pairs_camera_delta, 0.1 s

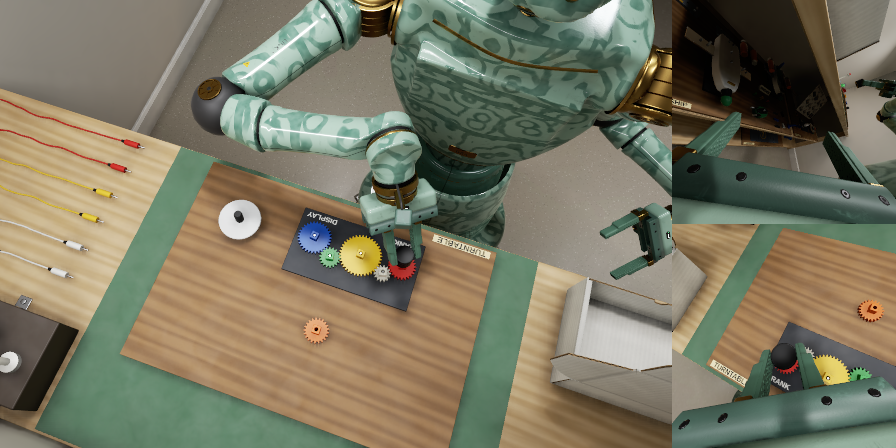R 114 49 869, 17 79 59, -95 29 -11, 31. L 579 62 1088, -88 48 7, -44 -74 -51, 110. Base. Camera 1739, 1 -36 -93

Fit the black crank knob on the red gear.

R: position x=+6 y=+4 z=+21 rotation rx=+0.0 ry=-0.8 rz=-0.4 grip=-31 | base forward=+0 left=+0 turn_left=+0.0
